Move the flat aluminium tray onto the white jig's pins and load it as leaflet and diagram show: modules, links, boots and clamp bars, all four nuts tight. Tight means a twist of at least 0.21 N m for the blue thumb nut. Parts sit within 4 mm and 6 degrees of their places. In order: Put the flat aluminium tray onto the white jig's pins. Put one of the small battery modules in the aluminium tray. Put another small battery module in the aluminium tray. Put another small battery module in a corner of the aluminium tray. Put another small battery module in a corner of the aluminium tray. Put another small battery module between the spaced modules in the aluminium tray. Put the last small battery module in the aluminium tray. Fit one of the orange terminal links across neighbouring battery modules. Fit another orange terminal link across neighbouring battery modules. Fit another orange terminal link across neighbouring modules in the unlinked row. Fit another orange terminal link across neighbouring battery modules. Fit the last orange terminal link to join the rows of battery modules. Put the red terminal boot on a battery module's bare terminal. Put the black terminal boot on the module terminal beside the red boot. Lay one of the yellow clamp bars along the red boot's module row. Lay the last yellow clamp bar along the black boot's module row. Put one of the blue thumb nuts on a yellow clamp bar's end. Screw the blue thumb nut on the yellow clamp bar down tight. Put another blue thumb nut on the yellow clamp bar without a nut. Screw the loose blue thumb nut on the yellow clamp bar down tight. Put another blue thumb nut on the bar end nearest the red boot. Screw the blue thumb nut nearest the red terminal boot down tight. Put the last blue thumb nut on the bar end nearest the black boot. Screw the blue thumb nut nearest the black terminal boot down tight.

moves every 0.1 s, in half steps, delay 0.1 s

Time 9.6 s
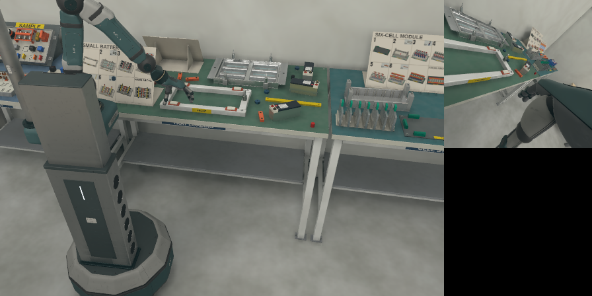C539 R447732624500600501597500525096t515488623i521606624m504606625e365612598

hold
Rm500498500
Ri498500500m500481499
Ri496500500m500456485
Ri495500500m501445462
Rm502458456
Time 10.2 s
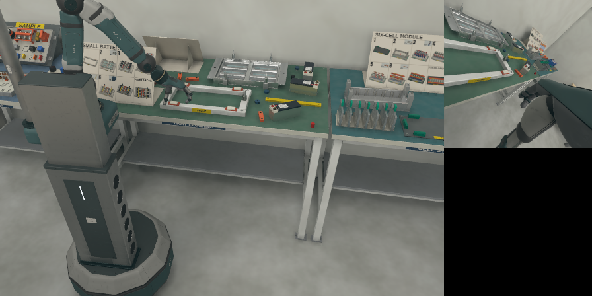C539 R447732624500600501597500525081t515488623i518606624m504562610e365612598

Ri498500500m502481468
Rm501495486
Rm501499493
hold
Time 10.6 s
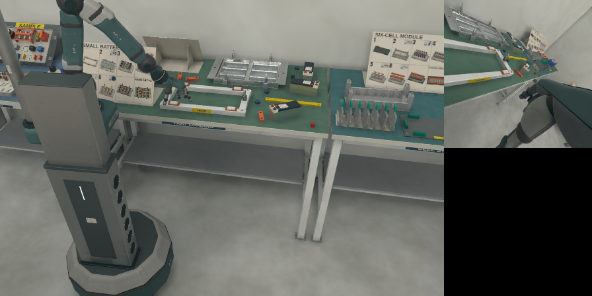C539 R447732624500600501597500525071t515488623i516605624m506543578e365612598

Rm500500497 B502500497
B507500488
B515500475
B522499463
